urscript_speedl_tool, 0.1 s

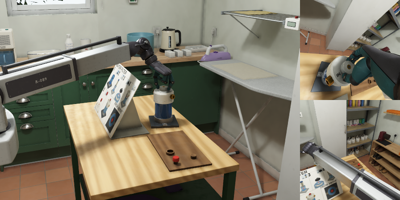R 68 494 1542, 0 100 0, 96 0 -29, 41, tips 16 18 122, 25 74 123, 6 75 123, -8 28 67, -17 30 58. Base. Camera 690, 0 34 94, 100 0 0

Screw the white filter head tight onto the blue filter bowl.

speedl(in_tool([0.005, -0.001, -0.003, 0.01, 0.01, -2.20]), a=5)
rq_move(128)
set_thumb([0.000, 0.000, 0.000])
set_index([0.000, 0.000, 0.000])
set_middle([0.000, 0.000, 0.000])
set_ring([0.000, 0.000, 0.000])
set_little([0.000, 0.000, 0.000])
set_base([0.000, 0.000, 0.00])
